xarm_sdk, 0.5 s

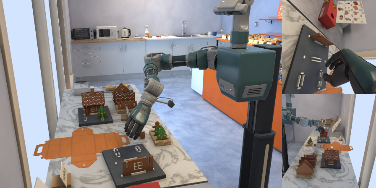R 528 7 119, 38 -21 -90, 39 92 -5, 18, tips 15 30 124, 21 63 125, 4 63 125, -13 64 122, -27 65 110. Base. Camera 730 1060 630, -21 -93 -29, -97 22 -2
arm.set_servo_cartesian([527.9, 7.4, 119.2, -176.7, 25.4, 158.4])
arm.set_gripper_position(159)
arm.move_thumb(14.9, 30.2, 124.1)
arm.move_index(21.3, 63.0, 125.4)
arm.move_middle(3.6, 63.4, 125.2)
arm.move_ring(-12.5, 64.1, 121.8)
arm.move_little(-27.3, 65.4, 109.5)
base.move(0.0, 0.0, 0.0)

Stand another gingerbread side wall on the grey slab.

arm.set_servo_cartesian([518.8, -76.7, 123.6, -176.6, 25.6, 136.5])
arm.set_gripper_position(156)
arm.move_thumb(14.9, 30.3, 124.1)
arm.move_middle(3.6, 63.5, 125.1)
arm.move_ring(-12.6, 64.3, 121.9)
arm.move_little(-27.3, 65.5, 109.5)
base.move(-0.1, -0.1, 0.0)
